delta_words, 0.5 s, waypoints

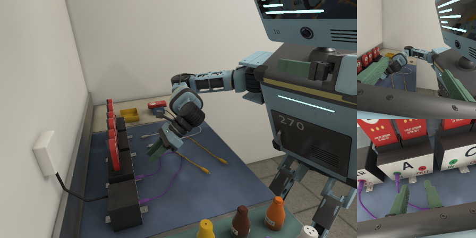R -118 452 632, -73 65 -23, -30 -1 95, 33. L 236 90 388, -28 7 96, 96 4 28, 110. Base. Camera 527, -2 44 90, 100 5 0

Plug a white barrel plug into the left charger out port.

R right 19 down 13 away 191 ccw 4 L right 0 B500500500
